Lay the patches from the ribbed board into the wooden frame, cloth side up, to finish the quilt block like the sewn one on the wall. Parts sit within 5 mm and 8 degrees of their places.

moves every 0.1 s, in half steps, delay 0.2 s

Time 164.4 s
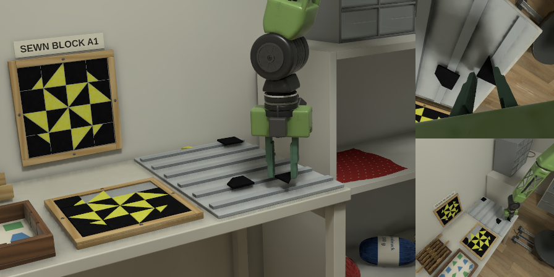C515 R532602542500600500596500471034e572433519

R410500502
R399502500
R394500500
R394500500
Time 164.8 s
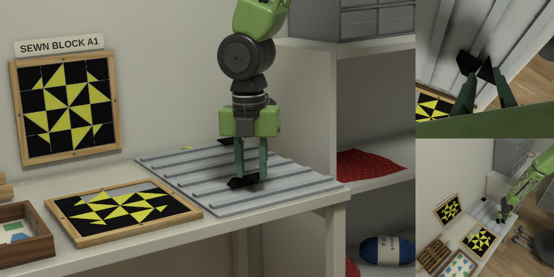C515 R518602542501600500596499471034e566437517

R394500500
R394502500
R394502500499502503500
R394500500
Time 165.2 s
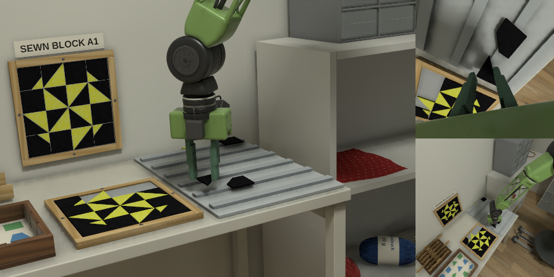C515 R494602542501600500596499471034e556445514

R394500500
R394500498
R394502500
R397500501
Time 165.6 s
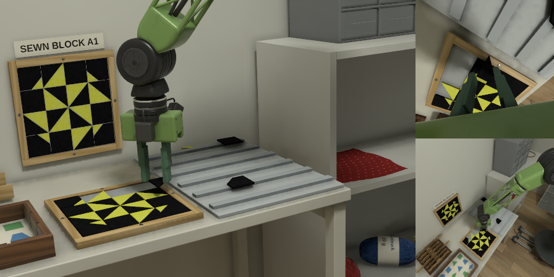C515 R468602541500600500596500470034e546455512

R399502500
R412502501
R428504500
R450504501
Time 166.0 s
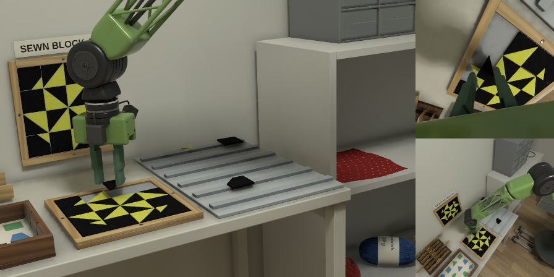C515 R445602542500600500596500470034e535469511

R470506501
R487508500
R497508499
R500504500
